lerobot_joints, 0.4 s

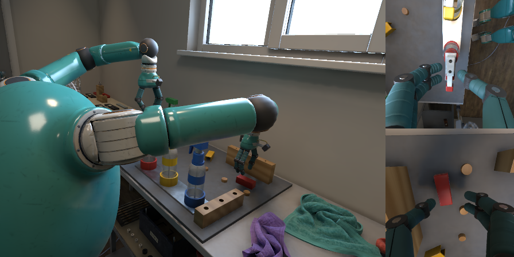R joints 98 63 -94 69 -73 78 37, 570 -333 91, -2 1 -100, -97 23 2, 49, tips 0 -33 146, 12 33 147, -12 33 147. L joints 114 50 -67 100 -70 99 -119, 416 58 285, 3 -1 -100, -96 29 -4, 26, tips 0 22 145, 12 -21 146, -12 -21 146. Torso joints 473. Base. Camera -259 -595 510, 80 51 -31, 56 -83 8
{"right_j1.pos": 98.2, "right_j2.pos": 62.8, "right_j3.pos": -94.0, "right_j4.pos": 68.5, "right_j5.pos": -72.8, "right_j6.pos": 78.1, "right_j7.pos": 36.6, "right_grip.pos": 39, "right_thumb_x.pos": 0.0, "right_thumb_y.pos": -33.3, "right_thumb_z.pos": 145.5, "right_index_x.pos": 11.5, "right_index_y.pos": 33.0, "right_index_z.pos": 146.6, "right_middle_x.pos": -11.5, "right_middle_y.pos": 33.0, "right_middle_z.pos": 146.6, "left_j1.pos": 113.7, "left_j2.pos": 49.5, "left_j3.pos": -67.3, "left_j4.pos": 99.8, "left_j5.pos": -70.1, "left_j6.pos": 99.1, "left_j7.pos": -118.6, "left_grip.pos": 20, "left_thumb_x.pos": 0.0, "left_thumb_y.pos": 21.8, "left_thumb_z.pos": 145.4, "left_index_x.pos": 11.5, "left_index_y.pos": -20.9, "left_index_z.pos": 146.3, "left_middle_x.pos": -11.5, "left_middle_y.pos": -21.0, "left_middle_z.pos": 146.5, "t1.pos": 473.2, "forward.pos": 0.0, "left.pos": 0.0, "turn_left.pos": 0.0}

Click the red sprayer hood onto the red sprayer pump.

{"right_j1.pos": 97.3, "right_j2.pos": 61.1, "right_j3.pos": -93.5, "right_j4.pos": 64.6, "right_j5.pos": -73.1, "right_j6.pos": 78.4, "right_j7.pos": 28.6, "right_grip.pos": 30, "right_thumb_x.pos": 0.0, "right_thumb_y.pos": -28.8, "right_thumb_z.pos": 145.5, "right_index_x.pos": 11.5, "right_index_y.pos": 28.7, "right_index_z.pos": 146.5, "right_middle_x.pos": -11.5, "right_middle_y.pos": 28.7, "right_middle_z.pos": 146.6, "left_j1.pos": 113.6, "left_j2.pos": 49.5, "left_j3.pos": -67.3, "left_j4.pos": 99.7, "left_j5.pos": -70.0, "left_j6.pos": 99.1, "left_j7.pos": -118.7, "left_grip.pos": 20, "left_thumb_x.pos": 0.0, "left_thumb_y.pos": 21.0, "left_thumb_z.pos": 145.4, "left_index_x.pos": 11.5, "left_index_y.pos": -20.2, "left_index_z.pos": 146.3, "left_middle_x.pos": -11.5, "left_middle_y.pos": -20.8, "left_middle_z.pos": 146.4, "t1.pos": 473.2, "forward.pos": 0.0, "left.pos": 0.0, "turn_left.pos": 0.0}
